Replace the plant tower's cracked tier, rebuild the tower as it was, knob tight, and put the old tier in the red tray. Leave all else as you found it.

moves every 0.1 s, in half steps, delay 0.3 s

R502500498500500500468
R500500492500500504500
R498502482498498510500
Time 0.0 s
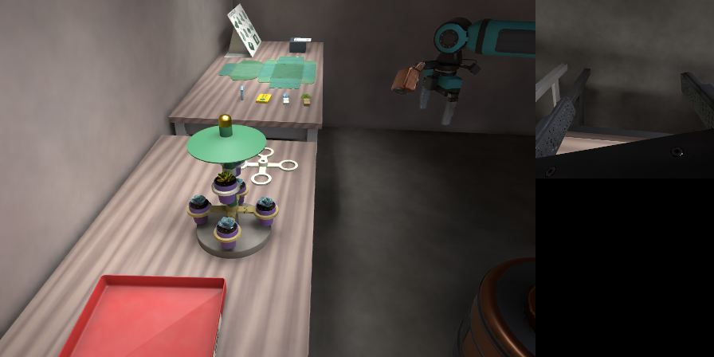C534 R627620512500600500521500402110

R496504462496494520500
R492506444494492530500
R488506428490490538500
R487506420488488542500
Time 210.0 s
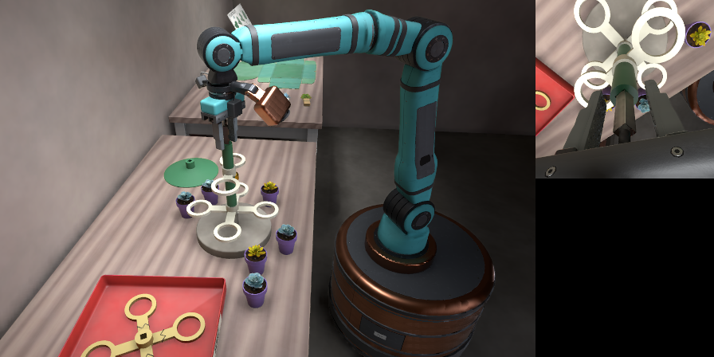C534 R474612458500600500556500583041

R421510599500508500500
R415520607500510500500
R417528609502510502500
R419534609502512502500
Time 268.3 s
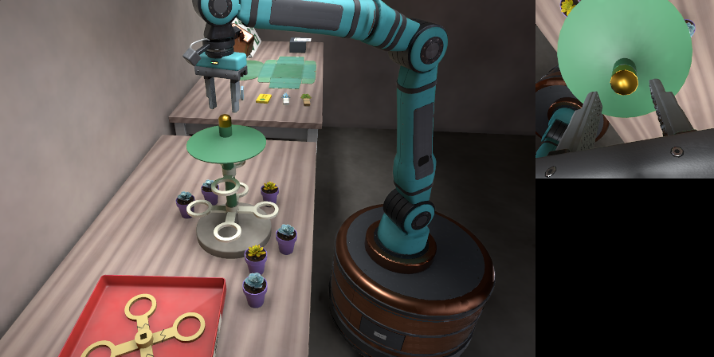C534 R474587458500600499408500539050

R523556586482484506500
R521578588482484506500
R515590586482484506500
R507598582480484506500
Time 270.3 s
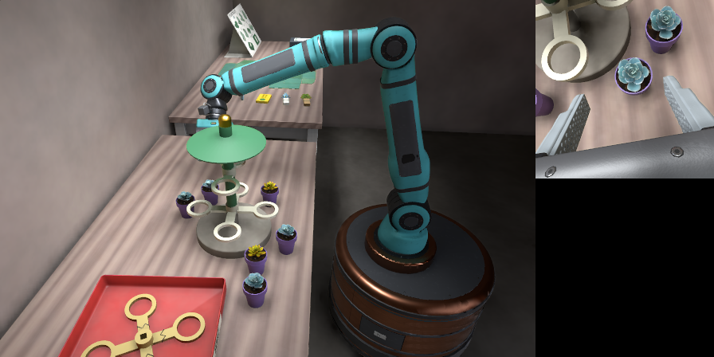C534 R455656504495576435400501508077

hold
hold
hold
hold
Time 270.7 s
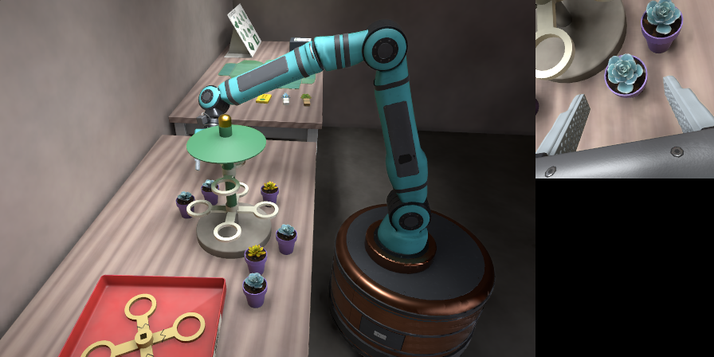C534 R454661503496574433400500507077

R502500498
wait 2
R500514486
R500528474
R498548456
R498556448
R498552452
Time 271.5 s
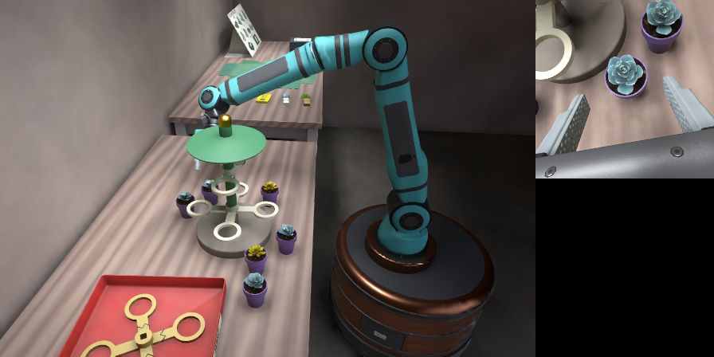C534 R454662502496574433400500507077

R500540466
R500522480
hold
hold
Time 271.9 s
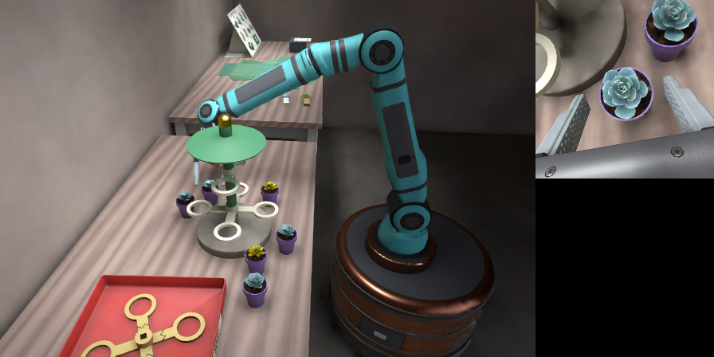C534 R453671494496574433400501507077

R502500500500500500497
R502500500500500500496
R502500500500500500497
hold
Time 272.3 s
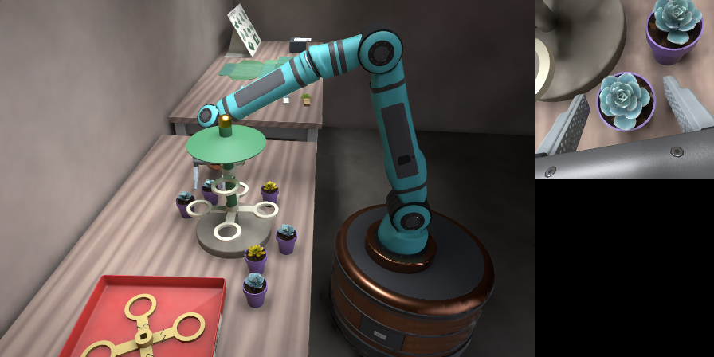C534 R453673492496574433400500507077

R502500500500500500497
hold
R502500500500500500497
hold
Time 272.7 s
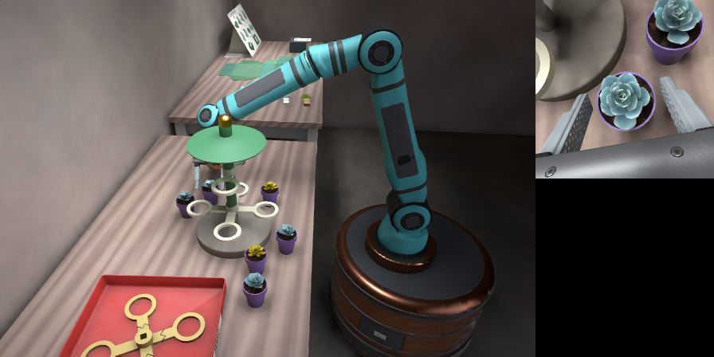C534 R453673492496574433400501507068

R502502500500500502497
hold
R502500500500500500497
R502500498
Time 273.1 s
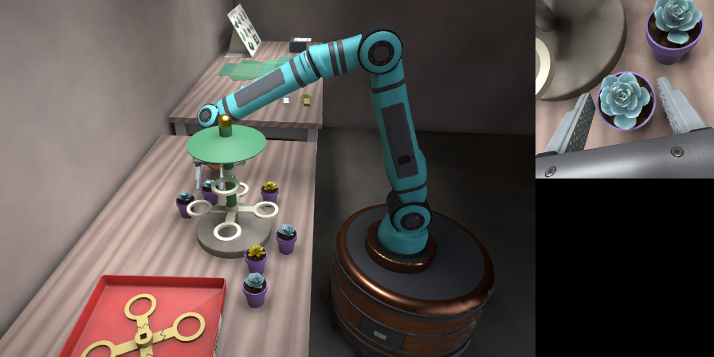C534 R453673492496574433400501507062

R502500498500500500497
hold
hold
hold
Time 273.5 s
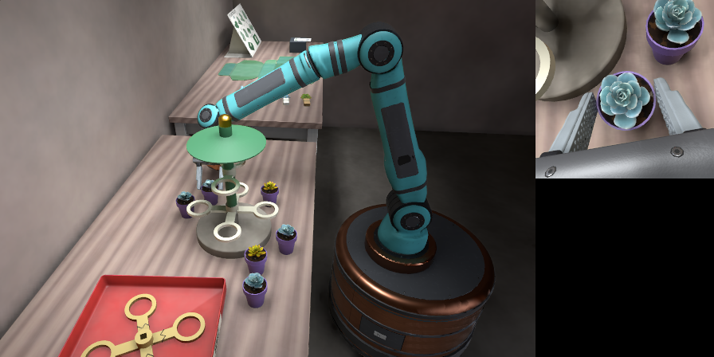C534 R453673492496574433400501507058

R502486500
R502468500
R504438500
R510416498
R520404496496500500500
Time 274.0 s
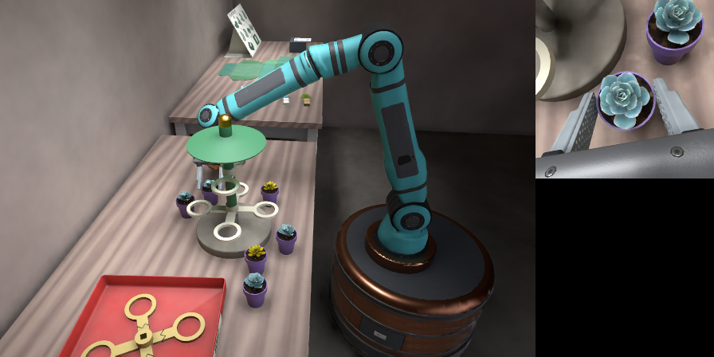C534 R453673492496574433400500507058

R536404494492500500500
R556414492484500502500
R576426490478500502500
R592448487474500502500
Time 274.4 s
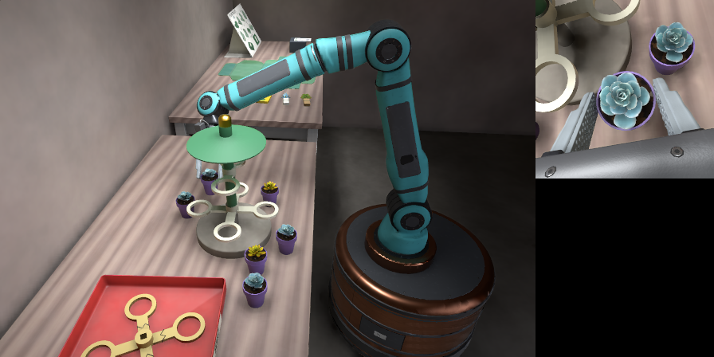C534 R454660492495574433400500507058

R596470481476498502500
R578492477482498502500
R552504474488498500500
R524514470494500500500
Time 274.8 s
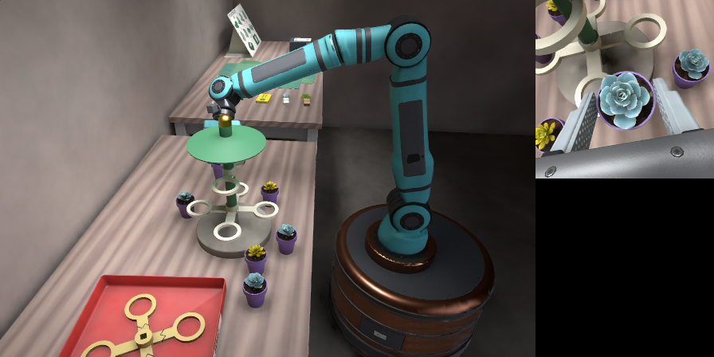C534 R466646491495566425400500507058

R508516468
R504514476
hold
hold
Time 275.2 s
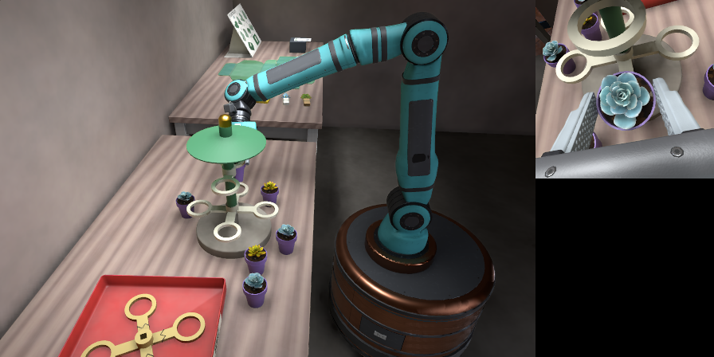C534 R476646486495559419400500507058

hold
R500518494506500500500
R498536488510500500500
R498552484516500498500
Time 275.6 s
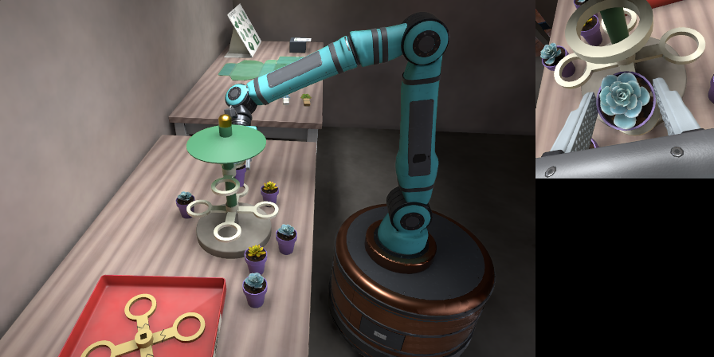C534 R476648483494559419400500507058

R500554486520500498500
R502550488522500498500
R502546490522500500500
R500536494518500500500
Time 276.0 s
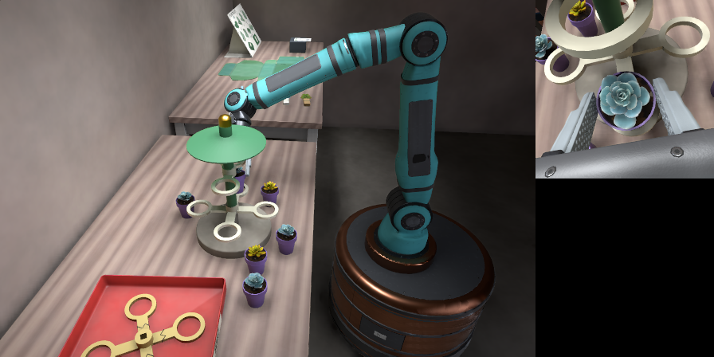C534 R476654481495564423400500507058

R502526496512500500500
R502514500
hold
hold
